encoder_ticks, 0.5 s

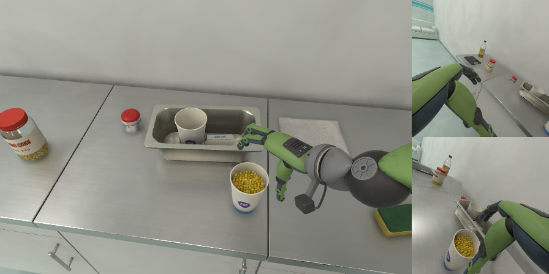R joints 28 18 25 126 29 -27 -51, 645 -303 182, 34 -2 -94, 94 -4 34, 118, tips 15 -27 141, 23 110 144, 6 110 144. L joints 2 -1 -9 133 -77 -15 100, 561 234 294, 30 -67 -68, -93 -37 -5, 118, tips 15 27 141, 23 -110 144, 6 -110 144. Torso joints 519. Camera 435 -1 675, 54 -39 -74, -60 -80 -1
2365,2254,2329,3484,2383,1743,1464,118,15,-27,141,23,110,144,6,110,144,2066,2032,1950,3557,1173,1875,3189,118,15,27,141,23,-110,144,6,-110,144,519

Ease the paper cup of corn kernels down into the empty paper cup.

2380,2371,2333,3445,2357,1691,1447,92,15,-5,144,23,102,144,6,100,144,2066,2032,1950,3557,1172,1875,3190,118,15,27,141,23,-110,144,6,-110,144,519
